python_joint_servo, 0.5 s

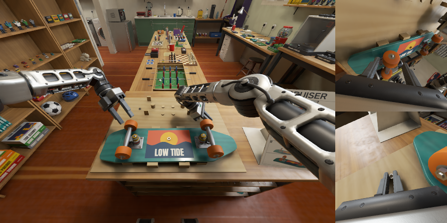R joints 83 0 -131 44 -89 101 151, 503 -222 23, -23 -73 -64, -95 31 0, 12. L joints 89 40 -110 67 -37 88 5, 445 182 109, -48 -56 -67, -2 -77 64, 63. Torso joints 457. Base. Head 0 45. Camera 121 0 473, 71 0 -71, 0 -100 0
right.servo_j([1.455, 0.006, -2.285, 0.763, -1.546, 1.764, 2.637])
right.gripper.move(0.012)
left.servo_j([1.560, 0.694, -1.923, 1.164, -0.638, 1.535, 0.091])
left.gripper.move(0.063)
torso.move(0.457)
base.move(0.000, 0.000, 0.000)
head.move(-0.002, 0.786)

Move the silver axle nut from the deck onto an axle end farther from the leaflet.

right.servo_j([1.665, 0.095, -2.232, 0.989, -1.497, 1.877, 2.667])
right.gripper.move(0.000)
left.servo_j([1.800, 0.927, -1.980, 1.801, -1.028, 0.962, 0.494])
left.gripper.move(0.018)
head.move(-0.004, 0.784)
